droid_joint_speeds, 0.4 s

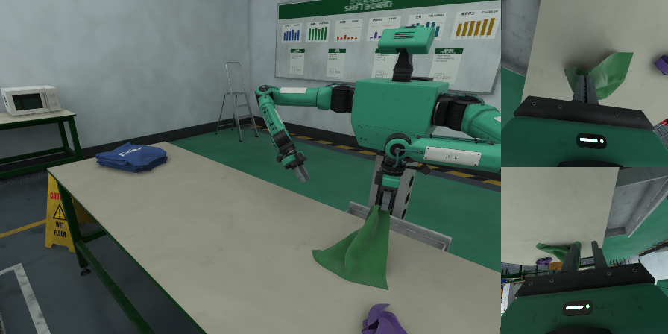R joints 89 73 -117 126 109 -37 -55, 412 -211 937, 0 67 -74, -100 1 1, 28. L joints 81 43 -87 115 83 -90 0, 509 161 987, 0 -1 -100, 95 31 0, 2. Torso joints 687. Base. Camera 1421 413 1459, -67 -64 -37, -69 72 0

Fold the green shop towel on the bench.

[0.03, -0.15, -0.02, 0.04, -0.21, 0.01, 0.25, 0.72, 0.00, 0.00, 0.00, 0.00, 0.00, 0.00, -0.01, 0.99, 0.000, 0.000, 0.000, 0.000]
